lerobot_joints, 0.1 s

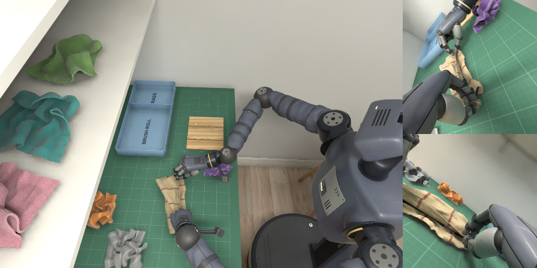R joints 66 50 -92 109 -14 -48 96, 629 -156 803, 60 13 -79, 77 16 61, 0, tips 16 42 123, 23 55 125, 6 55 124, -10 42 58, -22 41 52. L joints 78 33 -83 84 95 -54 -37, 590 60 807, 12 2 -99, -17 99 0, 0, tips 16 -42 122, 23 -57 124, 7 -58 124, -10 -43 56, -22 -42 51. Torso joints 568. Base. Camera 513 447 1840, 3 -63 -78, -100 -4 0
{"right_j1.pos": 66.3, "right_j2.pos": 50.4, "right_j3.pos": -92.4, "right_j4.pos": 109.1, "right_j5.pos": -13.7, "right_j6.pos": -48.0, "right_j7.pos": 95.7, "right_grip.pos": 0, "right_thumb_x.pos": 15.8, "right_thumb_y.pos": 41.9, "right_thumb_z.pos": 122.7, "right_index_x.pos": 23.3, "right_index_y.pos": 55.2, "right_index_z.pos": 125.1, "right_middle_x.pos": 6.4, "right_middle_y.pos": 54.6, "right_middle_z.pos": 124.3, "right_ring_x.pos": -10.0, "right_ring_y.pos": 42.0, "right_ring_z.pos": 57.7, "right_little_x.pos": -21.6, "right_little_y.pos": 41.3, "right_little_z.pos": 52.4, "left_j1.pos": 78.1, "left_j2.pos": 33.2, "left_j3.pos": -83.5, "left_j4.pos": 84.4, "left_j5.pos": 94.9, "left_j6.pos": -53.9, "left_j7.pos": -36.7, "left_grip.pos": 0, "left_thumb_x.pos": 15.5, "left_thumb_y.pos": -42.3, "left_thumb_z.pos": 121.9, "left_index_x.pos": 23.4, "left_index_y.pos": -57.3, "left_index_z.pos": 124.1, "left_middle_x.pos": 6.6, "left_middle_y.pos": -57.7, "left_middle_z.pos": 123.7, "left_ring_x.pos": -10.4, "left_ring_y.pos": -43.2, "left_ring_z.pos": 55.6, "left_little_x.pos": -22.0, "left_little_y.pos": -41.8, "left_little_z.pos": 51.0, "t1.pos": 568.2, "forward.pos": 0.0, "left.pos": 0.0, "turn_left.pos": 0.0}

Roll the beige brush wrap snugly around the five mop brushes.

{"right_j1.pos": 65.9, "right_j2.pos": 50.5, "right_j3.pos": -92.4, "right_j4.pos": 109.2, "right_j5.pos": -14.2, "right_j6.pos": -48.2, "right_j7.pos": 95.9, "right_grip.pos": 0, "right_thumb_x.pos": 15.4, "right_thumb_y.pos": 43.4, "right_thumb_z.pos": 122.5, "right_index_x.pos": 23.1, "right_index_y.pos": 53.9, "right_index_z.pos": 124.6, "right_middle_x.pos": 6.3, "right_middle_y.pos": 53.8, "right_middle_z.pos": 124.0, "right_ring_x.pos": -10.5, "right_ring_y.pos": 41.5, "right_ring_z.pos": 58.2, "right_little_x.pos": -21.2, "right_little_y.pos": 40.7, "right_little_z.pos": 52.4, "left_j1.pos": 77.8, "left_j2.pos": 33.3, "left_j3.pos": -83.6, "left_j4.pos": 84.8, "left_j5.pos": 94.5, "left_j6.pos": -53.5, "left_j7.pos": -36.4, "left_grip.pos": 0, "left_thumb_x.pos": 15.9, "left_thumb_y.pos": -44.9, "left_thumb_z.pos": 120.9, "left_index_x.pos": 22.8, "left_index_y.pos": -56.0, "left_index_z.pos": 123.7, "left_middle_x.pos": 6.4, "left_middle_y.pos": -56.5, "left_middle_z.pos": 123.3, "left_ring_x.pos": -10.6, "left_ring_y.pos": -43.6, "left_ring_z.pos": 55.3, "left_little_x.pos": -21.5, "left_little_y.pos": -41.5, "left_little_z.pos": 51.6, "t1.pos": 568.2, "forward.pos": 0.0, "left.pos": 0.0, "turn_left.pos": 0.0}
